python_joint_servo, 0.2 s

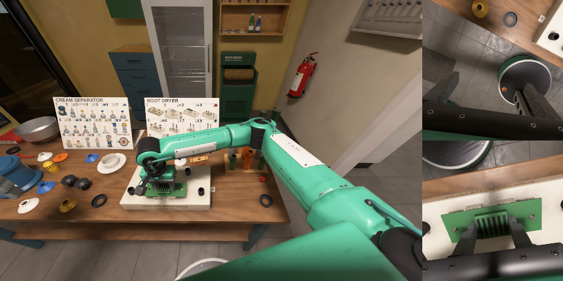R joints 79 9 -89 103 -101 92 109, 461 82 102, 0 0 -100, 27 96 0, 51. L joints 150 83 -128 124 108 -104 41, 400 428 316, 0 0 -100, 0 -100 0, 110. Torso joints 549. Base. Head -15 42. Camera 135 -19 617, 72 -19 -67, -26 -97 0
right.servo_j([1.373, 0.151, -1.546, 1.791, -1.768, 1.606, 1.904])
right.gripper.move(0.051)
left.servo_j([2.622, 1.446, -2.241, 2.162, 1.878, -1.816, 0.713])
left.gripper.move(0.110)
torso.move(0.549)
base.move(0.000, 0.000, 0.000)
head.move(-0.262, 0.733)

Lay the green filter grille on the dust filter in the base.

right.servo_j([1.370, 0.151, -1.549, 1.791, -1.772, 1.603, 1.903])
right.gripper.move(0.041)
